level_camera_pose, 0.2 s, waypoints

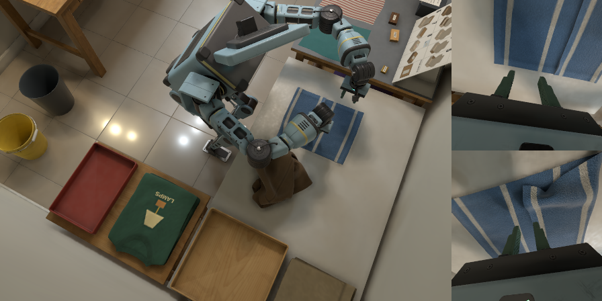R 357 1472 688, 8 99 13, -89 1 46, 27. L 514 1435 829, 1 100 0, -89 1 46, 49. Base. Camera 1543, -4 93 37, 100 4 0
R589868422508599513411501546027 L629859457501600500411501546049 B500500500

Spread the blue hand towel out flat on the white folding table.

R586872427510598517411501546024
